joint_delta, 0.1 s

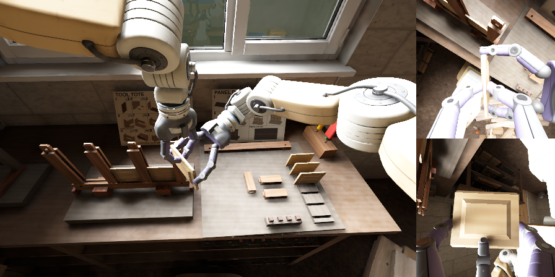R joints 89 2 -113 52 -25 71 -37, 376 61 377, -55 71 -44, -80 -60 3, 107, tips 0 -62 146, 0 62 147. L joints 125 -2 -114 92 -65 33 -50, 375 66 408, 2 1 -100, 60 -80 0, 1, tips 0 8 145, 0 -9 146. Torso joints 712. Base. Head 0 46. Camera 98 0 763, 69 0 -72, 0 -100 0

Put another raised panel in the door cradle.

R500500500500500500500485t500508501i500487502 L502497500495499504498499t500469480i500543467 B500500500
